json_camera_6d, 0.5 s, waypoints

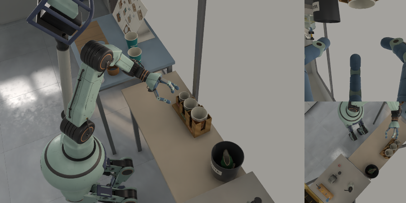R 108 -49 1552, 87 48 -10, 49 -87 4, 63, tips 0 -56 147, 49 29 147, 5 -2 135. Base. Camera 1437, -6 -63 -77
{"arm": {"position": [0.108, -0.049, 1.552], "rotation": [0.068, 0.084, 0.994, 0.489, -0.871, 0.040], "gripper": 0.063, "thumb": [0.000, -0.056, 0.147], "index": [0.049, 0.029, 0.147], "middle": [0.005, -0.002, 0.135]}, "base": [0.000, 0.000, 0.000]}

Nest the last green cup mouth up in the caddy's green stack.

{"arm": {"position": [0.098, -0.048, 1.547], "rotation": [0.070, 0.087, 0.994, 0.490, -0.871, 0.042], "gripper": 0.059, "thumb": [0.000, -0.054, 0.147], "index": [0.047, 0.027, 0.147], "middle": [-0.003, 0.002, 0.139]}, "base": [-0.001, 0.000, 0.000]}
